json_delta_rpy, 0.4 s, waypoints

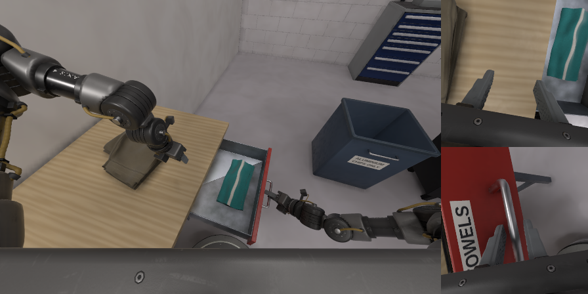R 392 -241 691, 62 50 -60, -21 -63 -75, 28. L 444 166 944, 25 -11 -96, -40 -91 0, 60. Base. Head 0 52. Camera 125 0 1416, 62 0 -79, 0 -100 0

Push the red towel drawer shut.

{"right": {"position": {"x": -0.4, "y": 0.6, "z": 0.4}, "rotation": {"roll": -0.4, "pitch": -0.1, "yaw": -0.1}, "grip": 0.19}, "left": {"position": {"x": -0.3, "y": 0.0, "z": 0.2}, "rotation": {"roll": 0.0, "pitch": -0.6, "yaw": 0.1}}}
